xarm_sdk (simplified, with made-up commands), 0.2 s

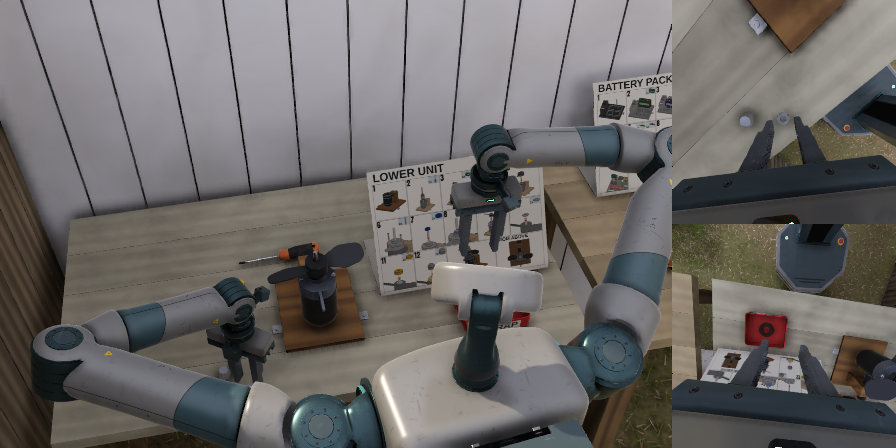R 457 -195 1106, 0 0 -100, 9 100 0, 54. L 434 318 883, 0 0 -100, -63 -77 0, 36. Camera -557 356 2287, 69 -17 -70, -27 -96 -3
right.set_servo_cartesian([457.2, -194.6, 1106.5, 179.8, 0.2, 174.7])
right.set_gripper_position(356)
left.set_servo_cartesian([433.9, 318.4, 883.1, -180.0, -0.3, -39.2])
left.set_gripper_position(241)

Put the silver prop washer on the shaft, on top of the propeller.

right.set_servo_cartesian([457.4, -195.1, 1106.0, 179.7, 0.2, 174.7])
left.set_servo_cartesian([433.5, 319.2, 881.2, -180.1, -0.2, -38.8])
